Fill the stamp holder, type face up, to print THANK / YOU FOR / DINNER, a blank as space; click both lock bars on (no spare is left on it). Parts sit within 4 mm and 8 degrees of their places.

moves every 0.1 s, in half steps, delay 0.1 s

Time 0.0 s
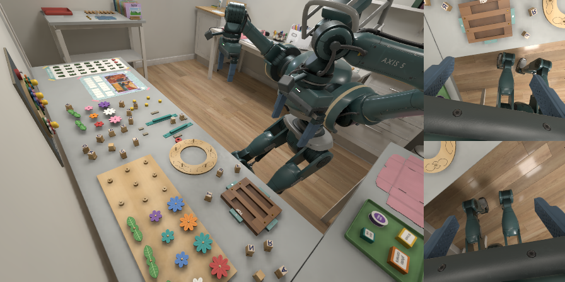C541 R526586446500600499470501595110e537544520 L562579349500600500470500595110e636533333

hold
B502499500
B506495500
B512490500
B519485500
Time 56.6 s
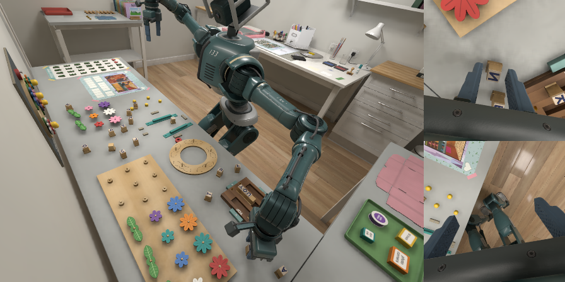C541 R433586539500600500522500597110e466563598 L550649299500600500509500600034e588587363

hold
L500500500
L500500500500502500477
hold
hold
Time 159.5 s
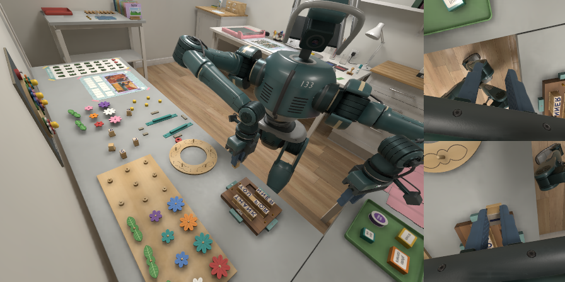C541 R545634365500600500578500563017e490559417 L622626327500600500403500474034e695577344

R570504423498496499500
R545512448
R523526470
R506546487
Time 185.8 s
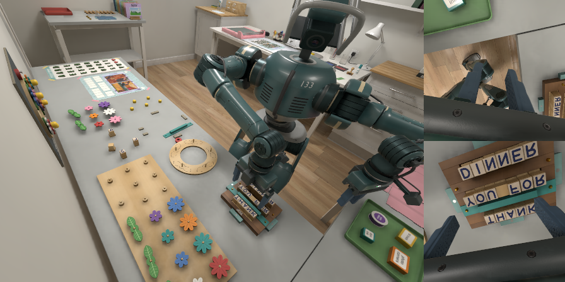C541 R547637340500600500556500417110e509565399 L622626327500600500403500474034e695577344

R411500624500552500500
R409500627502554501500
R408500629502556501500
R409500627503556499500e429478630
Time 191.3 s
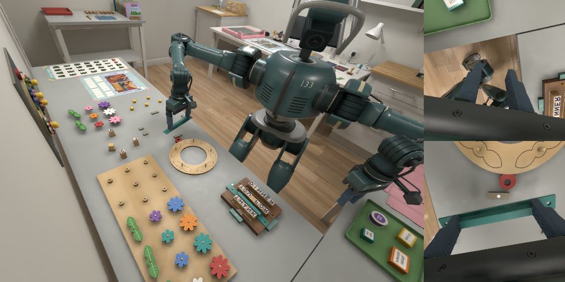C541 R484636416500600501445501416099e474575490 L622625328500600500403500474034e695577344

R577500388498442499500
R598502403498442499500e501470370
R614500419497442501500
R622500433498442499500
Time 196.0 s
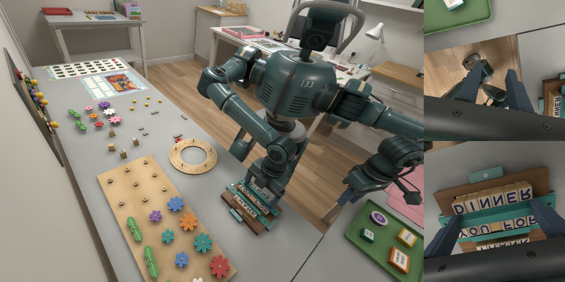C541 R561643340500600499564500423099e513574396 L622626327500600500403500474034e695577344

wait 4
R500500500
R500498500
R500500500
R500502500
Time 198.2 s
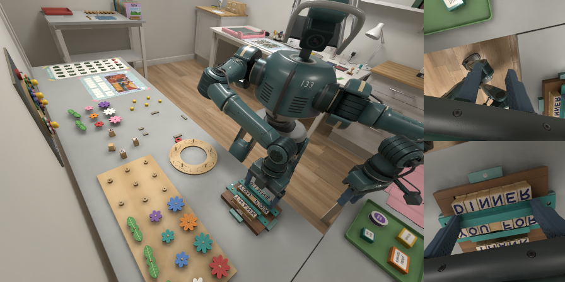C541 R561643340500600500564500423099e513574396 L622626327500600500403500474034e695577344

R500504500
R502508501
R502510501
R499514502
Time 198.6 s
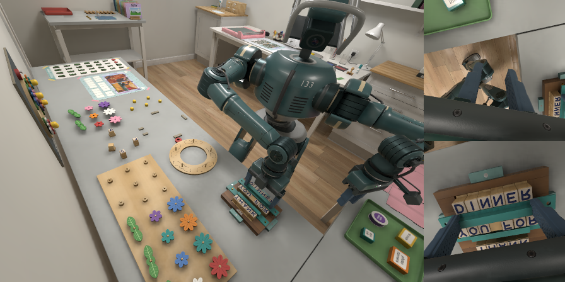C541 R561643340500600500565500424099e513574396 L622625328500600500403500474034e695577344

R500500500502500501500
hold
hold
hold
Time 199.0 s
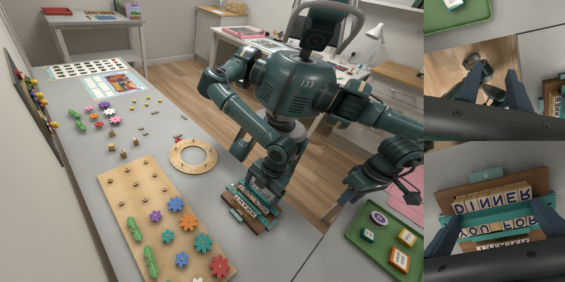C541 R561643340500600500565500424099e513574396 L622626327500600500403500474034e695577344

hold
hold
R499500502
R499498502
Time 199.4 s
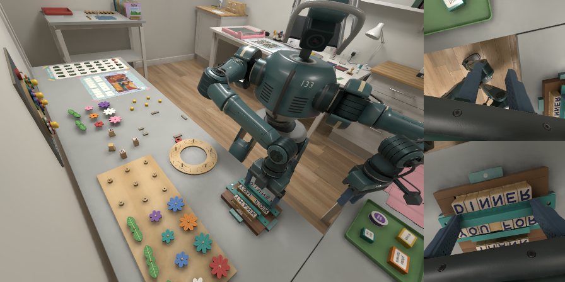C541 R561643340500600500565501424099e513574396 L622626327500600500403500474034e695577344

hold
R500502500
R500504500
R500508500
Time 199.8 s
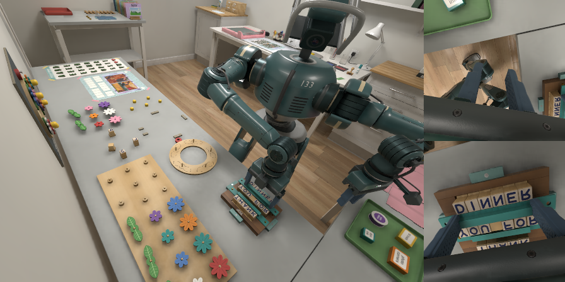C541 R561643340500600500565501424099e513574396 L622626327500600500403500474034e695577344

R500510500
R499514502
R500500500500500500500
R500500500502500501500
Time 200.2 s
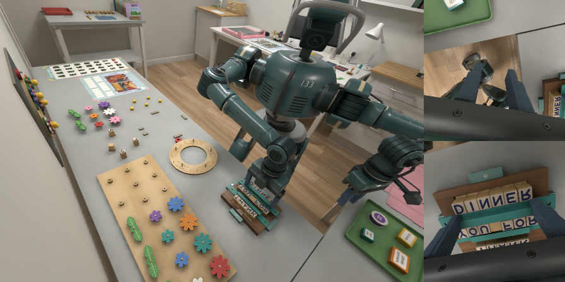C541 R561644340500600500565500424099e513574396 L622625328500600500403500474034e695577344

hold
hold
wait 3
R499500502501500503500
R499498502
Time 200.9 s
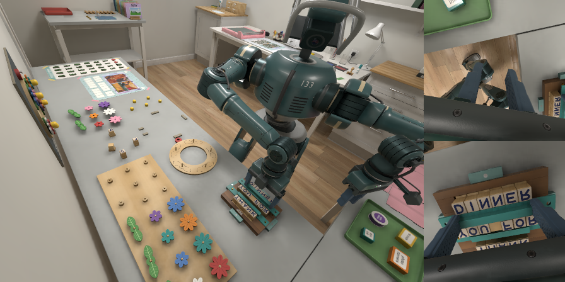C541 R561643340500600500565500424099e513574396 L622626327500600500403500474034e695577344

R499500502
R500504500
R500506500
R500508500
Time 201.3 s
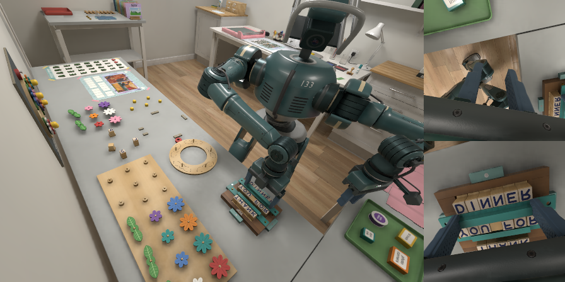C541 R561643340499600500565501424099e513574396 L622625328500600500403500474034e695577344

R499512502
R499516502
R500500500502500501500
hold
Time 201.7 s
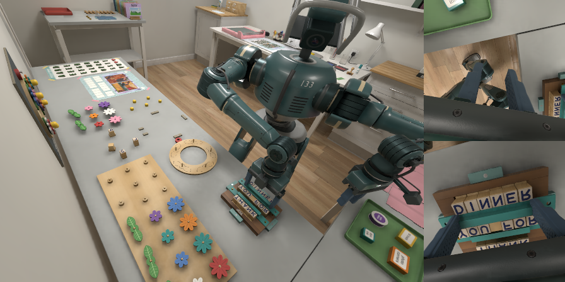C541 R561644340500600499565500424099e513574396 L622625328500600500403500474034e695577344

R500500500
hold
hold
hold
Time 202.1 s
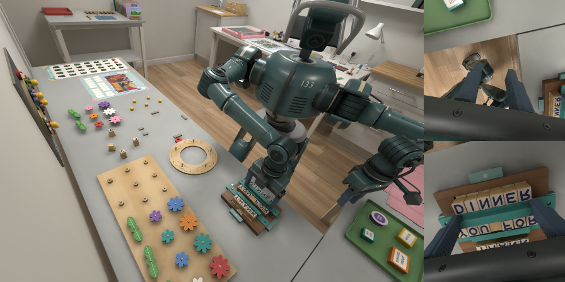C541 R561643340500600500565500424099e513574396 L622626328500600500403500474034e695577344

R499500502502500501500
R497498501
hold
R498502499
R500504500
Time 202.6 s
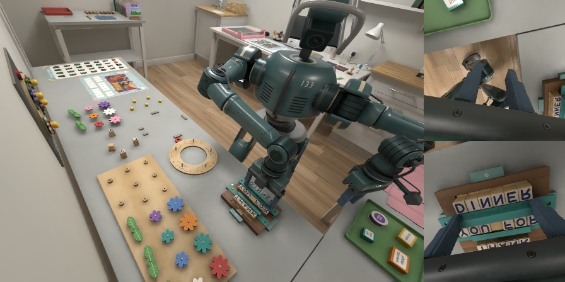C541 R560643340499600501565501424099e513574396 L622626327500600500403500474034e695577344

R500508500
R500510500
R499514502
R500500500500500500500
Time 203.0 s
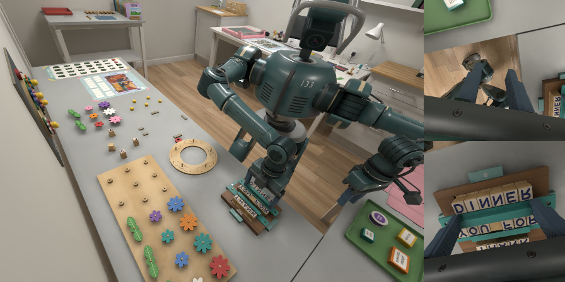C541 R561644340500600500565500424099e513574396 L622625328500600500403500474034e695577344

R499500502502500501500
R500500500
hold
hold
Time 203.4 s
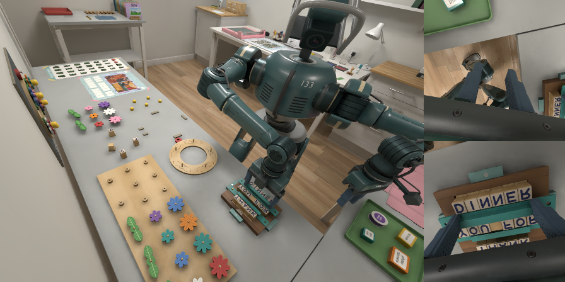C541 R560643340500600500565500424099e513574396 L622626328500600500403500474034e695577344

hold
R500500500502500501500
hold
R498498499
R497500501
R497502501
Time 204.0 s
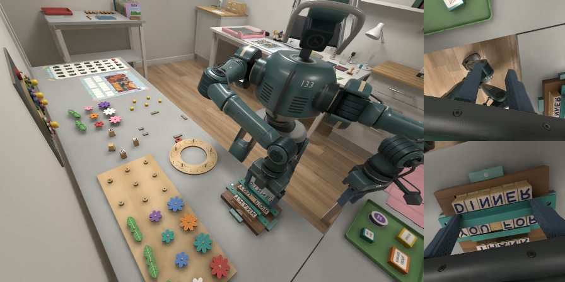C541 R560643340499600501565501424099e513574396 L622626327500600500403500474034e695577344

R500504500
R500506500
R500508500
R500508500
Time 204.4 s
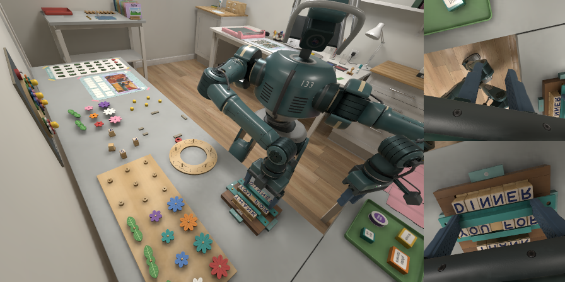C541 R560644340499600501564501424099e513574396 L622626327500600500403500474034e695577344

R500510500
R502510501
R502512501
R500510500
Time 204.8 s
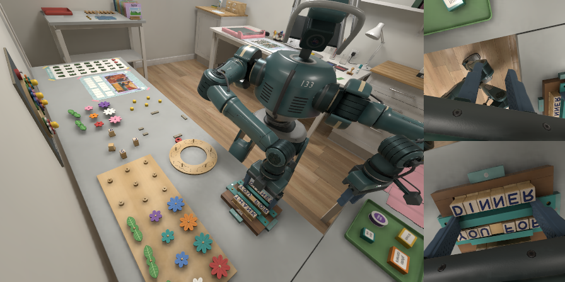C541 R560646340499600501564501424099e513575396 L622626327500600500403500474034e695577344

R500508500
hold
hold
R500510500
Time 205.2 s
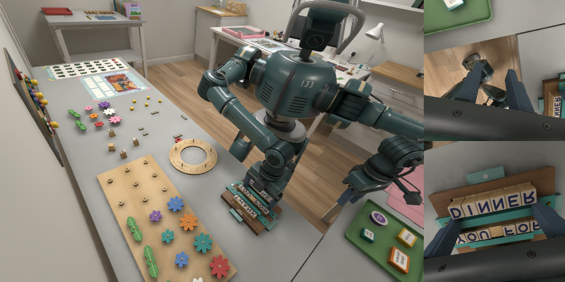C541 R560647340500600501564501424099e513576396 L622625328500600500403500474034e695577344

R500516500
R499520502
R499524502
R499526502
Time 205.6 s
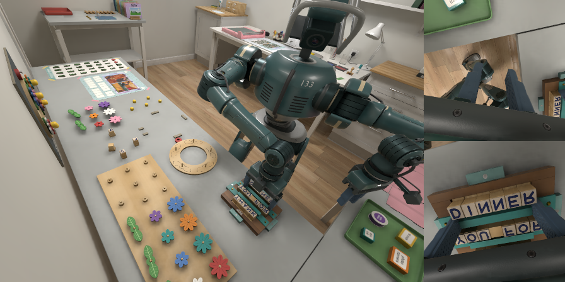C541 R560648340500600500564500423099e513576396 L622625328500600500403500474034e695577344

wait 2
R500522500502498501500
hold
R500516500
R500508500
R500502500
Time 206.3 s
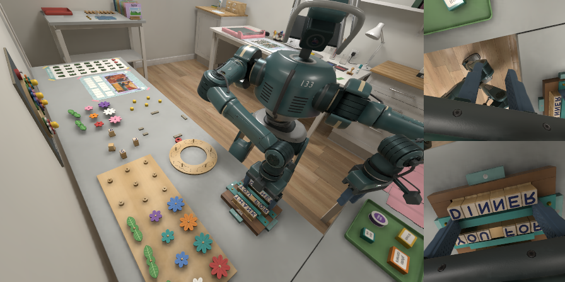C541 R560648340499600500564500423099e513576396 L622626328500600500403500474034e695577344

R500500500
R500498500
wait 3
R502498501502500501511
hold
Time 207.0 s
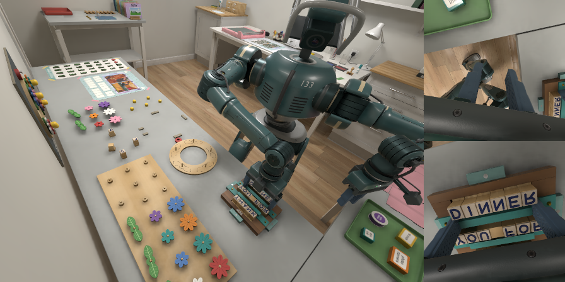C541 R560648340499600500565501424099e513576396 L622625327500600500403500474034e695577344

hold
R500502500
R500484500
R500450500
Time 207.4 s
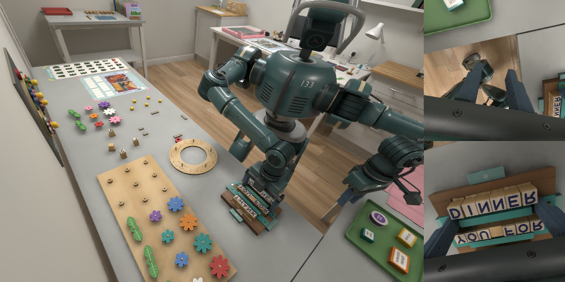C541 R560647340499600501565502424110e513576396 L622625327500600500403500474034e695577344

R500430512
R496438533
R492444560
R489432587
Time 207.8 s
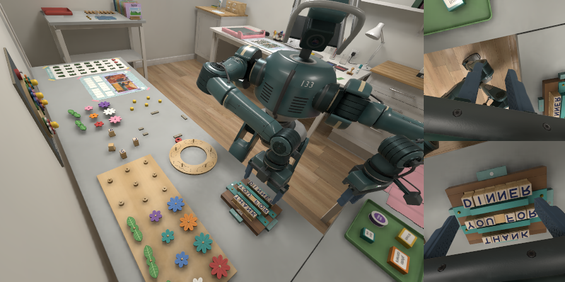C541 R560636343499600501565501424110e511569398 L622626327500600500403500474034e695577344

R489420603
R490416606500500500500
R492428591
R493450566
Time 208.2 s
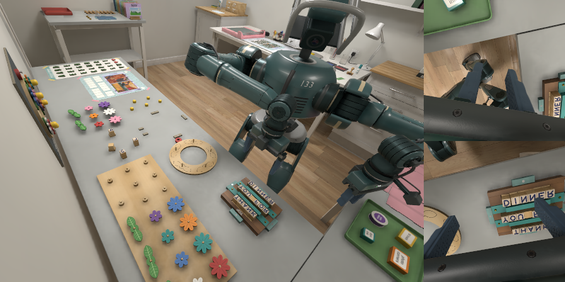C541 R558621363499600500565501424110e500558408 L622626328500600500403500474034e695577344

R495472539
hold
hold
hold
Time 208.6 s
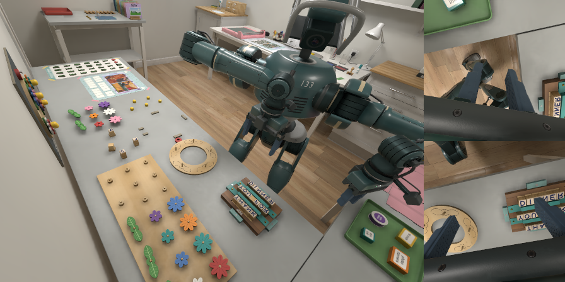C541 R557613372499600500565501424110e496554414 L622626328500600500403500474034e695577344

R500500500
hold
hold
hold
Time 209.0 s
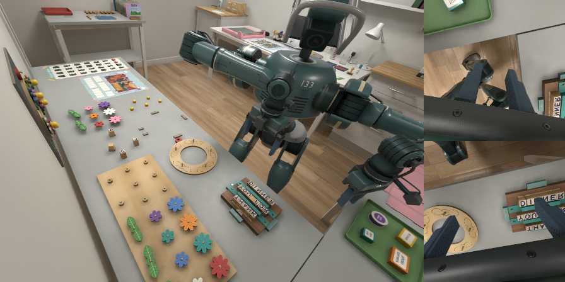C541 R557613372499600501565501424110e496554414 L622626327500600500403500474034e695577344

hold
hold
hold
hold
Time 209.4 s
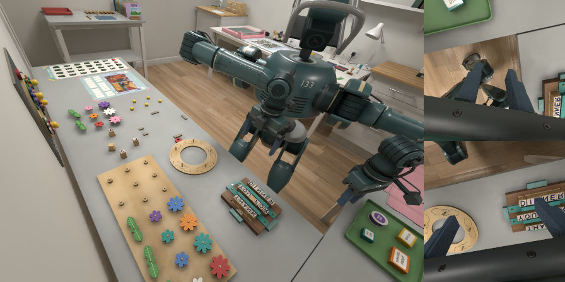C541 R557613372499600501565501424110e496554414 L622626327500600500403500474034e695577344

done
